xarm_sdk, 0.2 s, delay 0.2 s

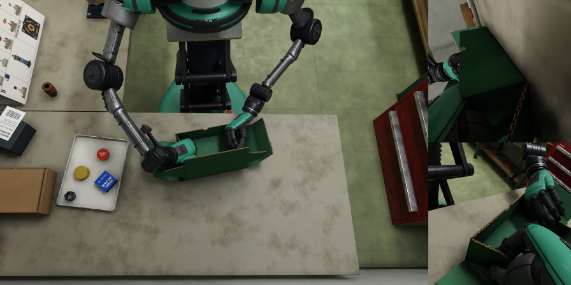R 475 -106 35, -15 -6 -99, -40 92 1, 1, tips 16 41 123, 24 56 127, 2 58 127, -11 44 119, -28 49 109. L 490 89 46, 92 6 -39, -7 100 -1, 0, tips 16 -41 124, 24 -53 126, 4 -52 126, -13 -46 120, -27 -49 109. Base. Camera 831 -54 1111, -33 5 -94, 8 100 3
right.set_servo_cartesian([474.8, -106.3, 35.1, 179.6, -9.5, -156.2])
right.set_gripper_position(7)
right.move_thumb(16.4, 41.0, 123.1)
right.move_index(23.8, 56.1, 126.7)
right.move_middle(1.8, 57.6, 127.0)
right.move_ring(-11.3, 44.0, 119.4)
right.move_little(-27.6, 49.3, 109.5)
left.set_servo_cartesian([490.0, 89.1, 45.9, -179.0, 67.2, -175.0])
left.set_gripper_position(0)
left.move_thumb(15.7, -40.7, 124.0)
left.move_index(24.1, -53.4, 125.9)
left.move_middle(4.1, -52.3, 125.6)
left.move_ring(-12.8, -45.8, 119.5)
left.move_little(-27.1, -49.4, 109.3)
base.move(0.0, 0.0, 0.0)

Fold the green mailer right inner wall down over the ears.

right.set_servo_cartesian([476.6, -106.1, 32.0, 179.8, -9.4, -156.3])
right.set_gripper_position(193)
right.move_thumb(15.3, 27.9, 123.6)
right.move_index(22.3, 67.0, 125.6)
right.move_middle(3.1, 66.6, 125.9)
right.move_ring(-11.8, 60.5, 120.9)
right.move_little(-28.5, 64.6, 109.4)
left.set_servo_cartesian([490.1, 91.3, 29.4, -179.9, 65.6, -175.4])
left.move_thumb(19.1, -73.9, 105.9)
left.move_index(19.2, -34.4, 116.6)
left.move_middle(4.7, -42.9, 120.3)
left.move_ring(-12.7, -47.1, 121.8)
left.move_little(-27.2, -49.3, 109.3)
base.move(0.1, 0.0, 0.0)
